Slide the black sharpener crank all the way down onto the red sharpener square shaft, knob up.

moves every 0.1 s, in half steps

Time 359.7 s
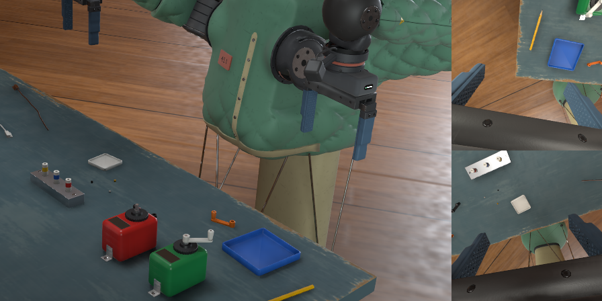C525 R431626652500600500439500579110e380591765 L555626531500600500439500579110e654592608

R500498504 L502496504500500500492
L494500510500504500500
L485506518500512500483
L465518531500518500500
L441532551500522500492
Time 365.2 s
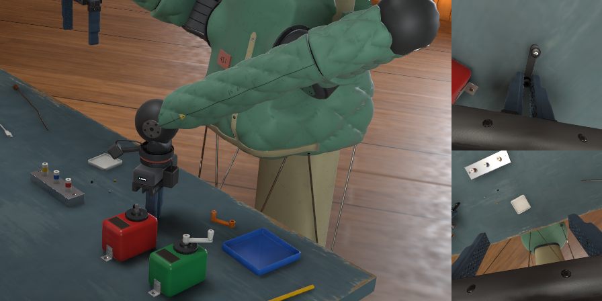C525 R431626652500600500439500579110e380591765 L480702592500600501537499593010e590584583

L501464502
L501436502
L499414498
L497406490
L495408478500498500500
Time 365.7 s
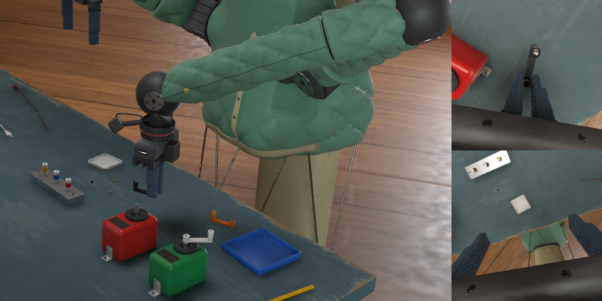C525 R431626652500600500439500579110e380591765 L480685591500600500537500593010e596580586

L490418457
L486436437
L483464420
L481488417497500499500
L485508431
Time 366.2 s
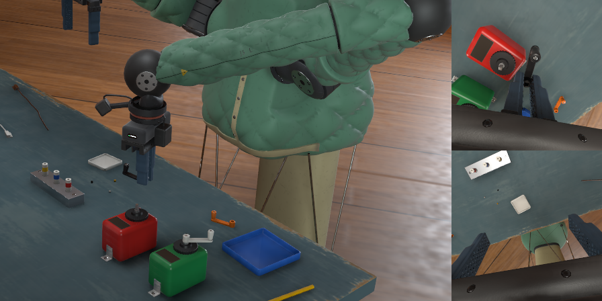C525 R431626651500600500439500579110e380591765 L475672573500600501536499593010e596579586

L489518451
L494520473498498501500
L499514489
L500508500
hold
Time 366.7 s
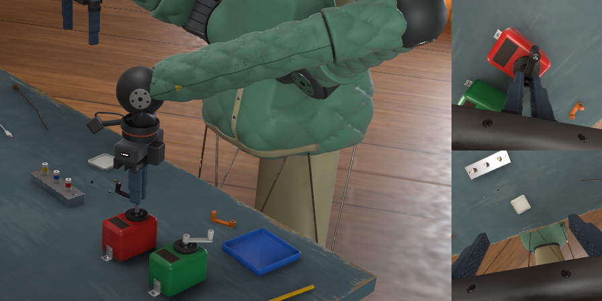C525 R431626652500600500439500579110e380591765 L474677565500600500536500593010e593581585

hold
L501496502
L501496502499500498500
L499496503497502490500
L499496503492502482500
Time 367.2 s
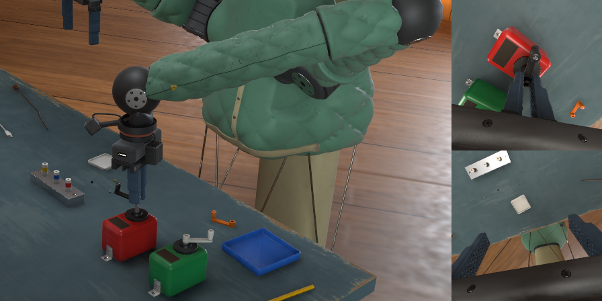C525 R431626651500600500439500579110e380591765 L474677565505600498537500593010e591580585

L499498503490500478500
L501498502492500482500
L504498503496500489500
hold
hold
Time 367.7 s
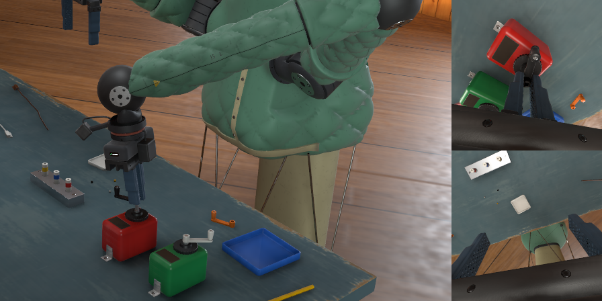C525 R431626651500600500439500579110e380591765 L474678565516599494536500593010e582575587

hold
hold
hold
L497496504
L497496504
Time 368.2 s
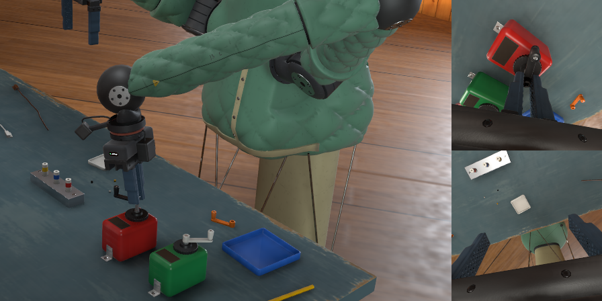C525 R431626652500600500439500579110e380591765 L473677565516599494536500593010e581575587

hold
hold
L502500504
L502502504499500498500
L501504502
L501504502
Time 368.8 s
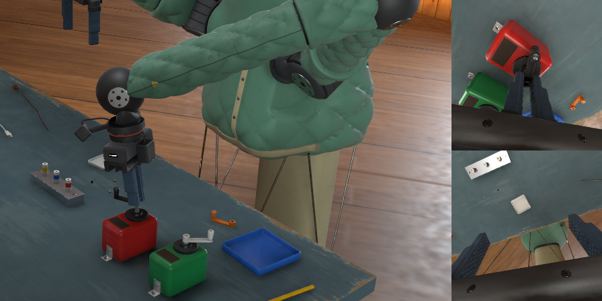C525 R431626652500600500439500579110e380591765 L473679565517598493536500593010e580575587

L501506502
L501508502
hold
hold
L501502502503500501500
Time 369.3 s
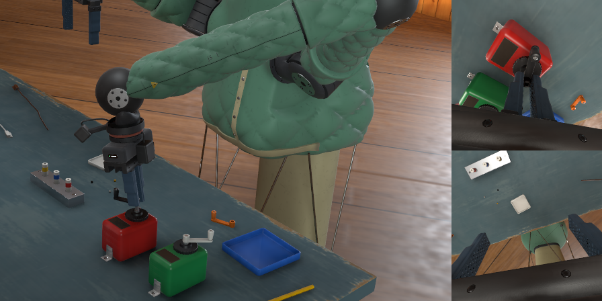C525 R431626652500600500439500579110e380591765 L473679565517598493536500593010e580575587

L502496504
L504494503501498502500
hold
L502496504
L500500504
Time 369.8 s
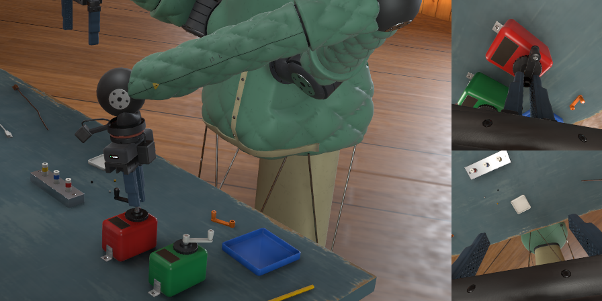C525 R431626651500600500439500579110e380591765 L474679565516599495536499593010e581575587

L501504502
L501506502
hold
hold
hold
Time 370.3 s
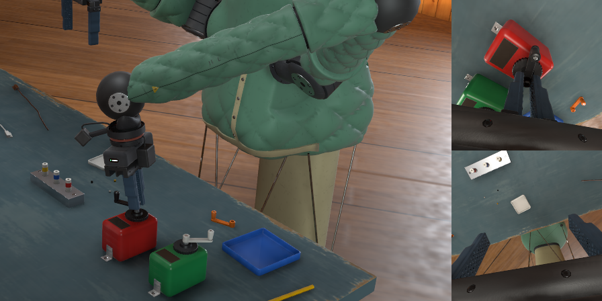C525 R431626651500600500439500579110e380591765 L474680565516599495536499593010e581576587

hold
hold
hold
L502498504
L504496503
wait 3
L502502504
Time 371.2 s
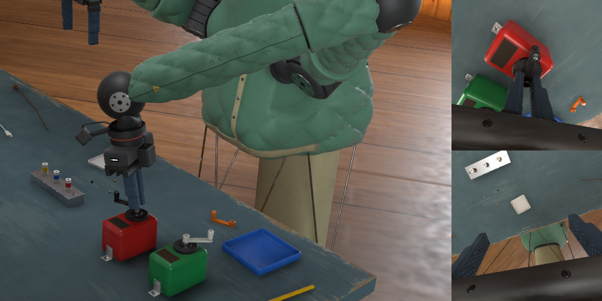C525 R431626652500600500439500579110e380591765 L474680565516599495536499593010e581576586

L502508504
L504510503
L504506503
L504502503
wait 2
L504502503500500500522
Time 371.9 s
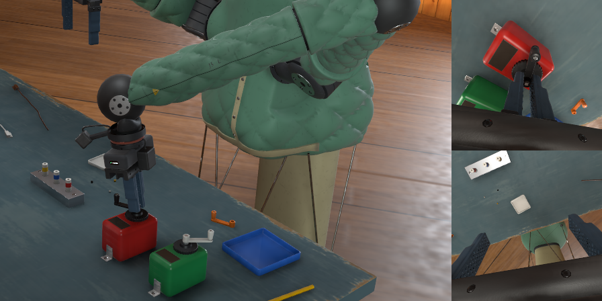C525 R431626652500600500439500579110e380591765 L474682565516599494536500593010e581576586

hold
hold
hold
L499492503
L499476503
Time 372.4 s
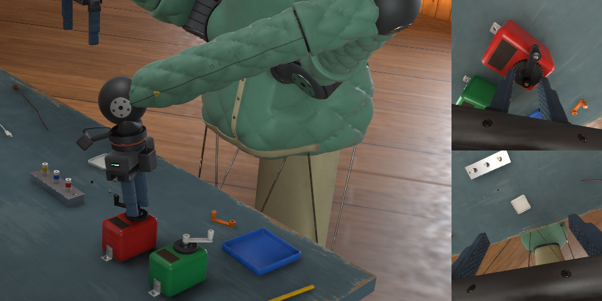C525 R431626651500600500439500579110e380591765 L474682565516599494536500593032e581577586

L499454503
L499428503
L502410504
L502410504
L501422502
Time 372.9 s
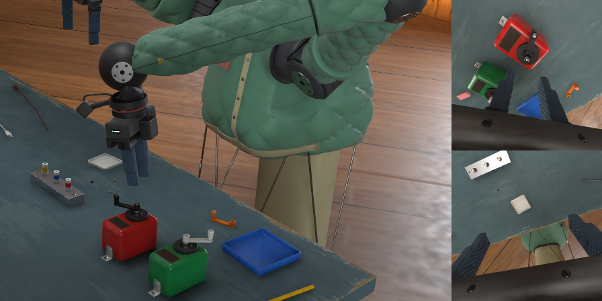C525 R431626652500600500439500579110e380591765 L474664565516599494536500593032e585571590

L499440503
L499458503
L501480502
hold
hold
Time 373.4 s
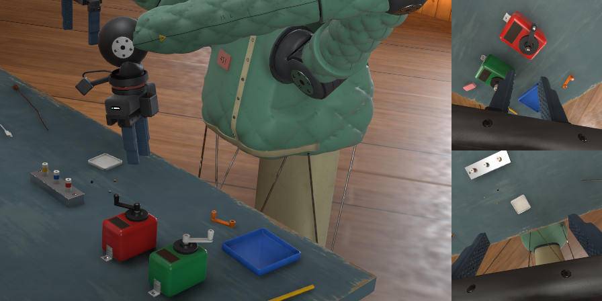C525 R431626651500600500439500579110e380591765 L474655565516599494536500593032e587569592

hold
hold
hold
hold
hold
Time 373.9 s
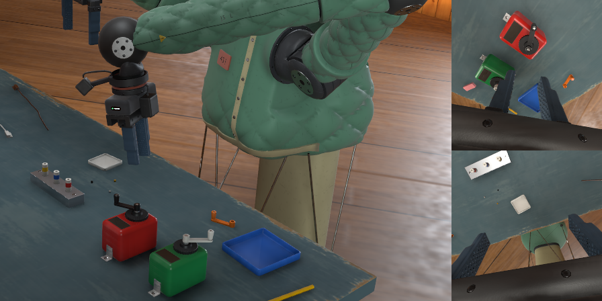C525 R431626652500600500439500579110e380591765 L474655565516599494536500593032e587569592

hold
hold
hold
hold
hold
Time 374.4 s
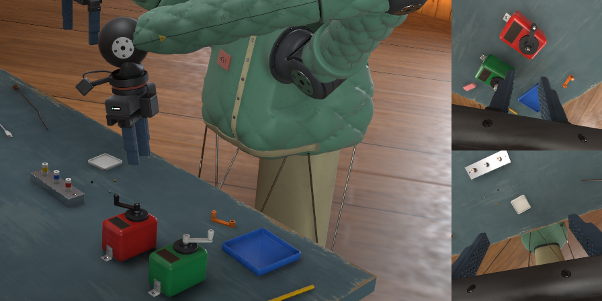C525 R431626652500600500439500579110e380591765 L474655565516599494536500593032e587569592

done
